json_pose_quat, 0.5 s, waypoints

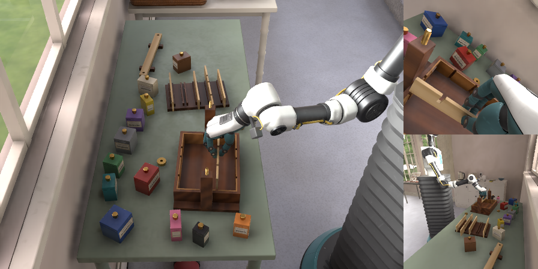R 542 -310 103, 4 -2 -100, 88 -48 5, 1, tips 15 38 124, 24 54 126, 6 54 126, -10 42 56, -22 42 51. Base. Camera 954 463 1030, -30 -65 -70, -91 42 0
{"arm": {"position": [0.542, -0.310, 0.103], "rotation": [0.019, 0.859, 0.512, 0.014], "gripper": 0.001, "thumb": [0.015, 0.038, 0.124], "index": [0.024, 0.054, 0.126], "middle": [0.006, 0.054, 0.126], "ring": [-0.010, 0.042, 0.056], "little": [-0.022, 0.042, 0.051]}, "base": [0.000, 0.000, 0.000]}

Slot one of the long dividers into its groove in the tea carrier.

{"arm": {"position": [0.541, -0.313, 0.095], "rotation": [0.012, 0.858, 0.512, 0.024], "gripper": 0.000, "thumb": [0.016, 0.052, 0.119], "index": [0.022, 0.046, 0.123], "middle": [0.005, 0.048, 0.123]}}
